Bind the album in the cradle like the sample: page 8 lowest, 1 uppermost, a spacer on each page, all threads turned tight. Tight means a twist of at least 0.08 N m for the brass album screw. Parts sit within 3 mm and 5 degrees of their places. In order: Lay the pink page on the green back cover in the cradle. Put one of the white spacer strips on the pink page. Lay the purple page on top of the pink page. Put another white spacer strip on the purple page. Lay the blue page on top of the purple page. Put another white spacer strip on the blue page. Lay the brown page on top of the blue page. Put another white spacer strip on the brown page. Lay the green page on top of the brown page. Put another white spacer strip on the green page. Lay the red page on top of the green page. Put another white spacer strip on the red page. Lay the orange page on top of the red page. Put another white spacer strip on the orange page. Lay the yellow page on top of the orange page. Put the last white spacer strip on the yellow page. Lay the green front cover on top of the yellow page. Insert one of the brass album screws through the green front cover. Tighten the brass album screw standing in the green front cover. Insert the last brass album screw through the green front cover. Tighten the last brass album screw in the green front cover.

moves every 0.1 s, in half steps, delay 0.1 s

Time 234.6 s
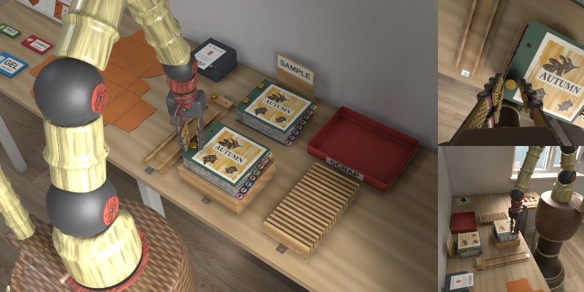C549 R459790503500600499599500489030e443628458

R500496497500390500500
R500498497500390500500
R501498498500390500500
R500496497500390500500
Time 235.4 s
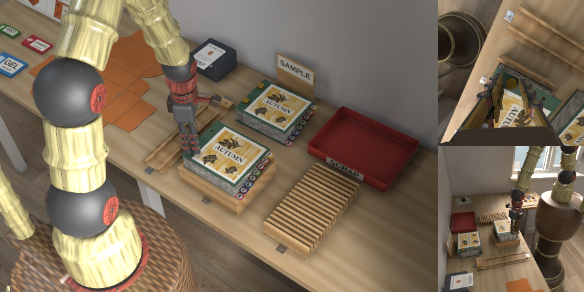C549 R459790503500600500503500600030e443628458

R501496498500390500500
R500496497500390500500
R500498497500398500500
R501498496500436500500
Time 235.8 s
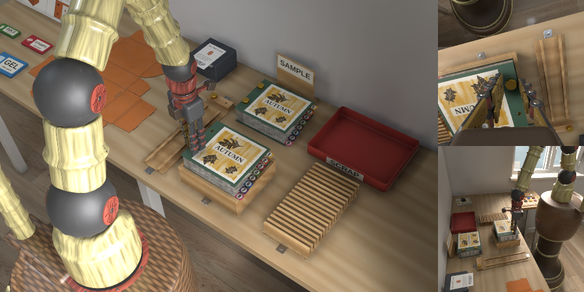C549 R459790503500600500429500570030e443628458

hold
R501498496502496501500
hold
R501496498500500500482
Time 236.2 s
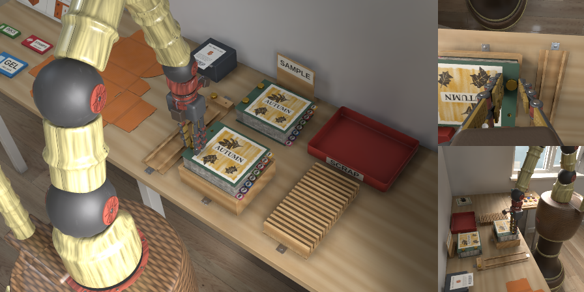C549 R459790502500600500416500555030e443628458

hold
hold
hold
hold
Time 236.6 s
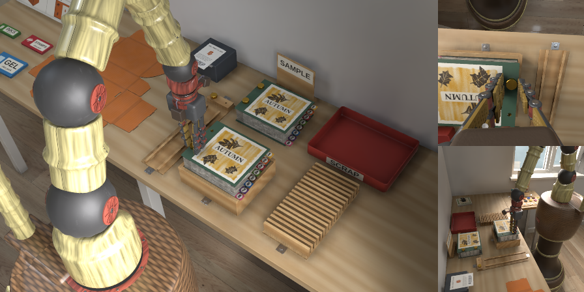C549 R459790503500600500417500555024e443628458

hold
hold
hold
R501498496500526500500
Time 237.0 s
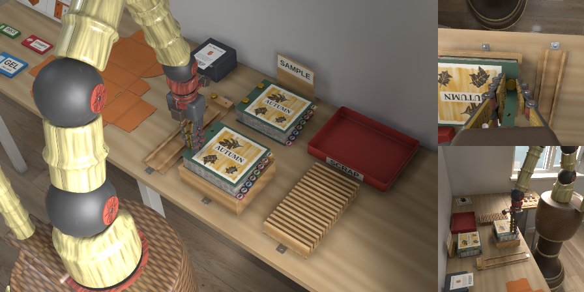C549 R459790503500600500417500555019e443628458

R501498496500570500490
R501498496500600500500
R501498496500608500500
R500498494500610500500
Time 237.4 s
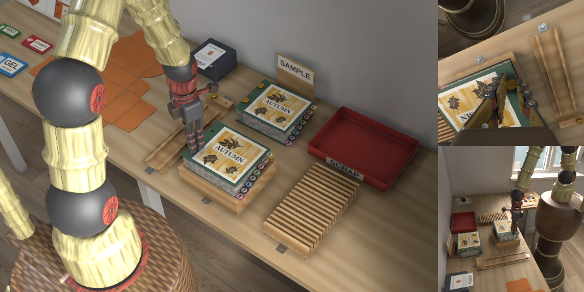C549 R459790503500600500457500590019e443628458

R500498494500612500500
R500498494500612500500
R500498494500612500500
R500498494500612500500
